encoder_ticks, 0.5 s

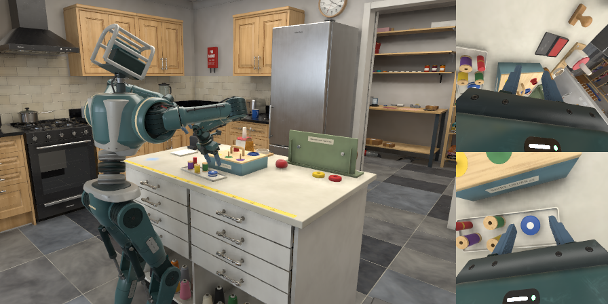R joints 101 39 -117 124 -121 68 93, 439 -136 78, 42 -1 -91, 1 -100 1, 64. L joints 122 48 -125 107 -91 44 157, 547 183 198, 50 -27 -83, 87 19 46, 40. Torso joints 444. Base. Camera -676 -1271 512, 71 66 -23, 68 -73 0
3198,2491,715,3454,673,2822,3105,64,3431,2597,627,3266,1014,2547,3830,40,444,0,0,2048

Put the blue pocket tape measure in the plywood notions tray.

3189,2470,719,3444,682,2823,3109,64,3423,2629,642,3273,1012,2568,3808,40,444,0,0,2048
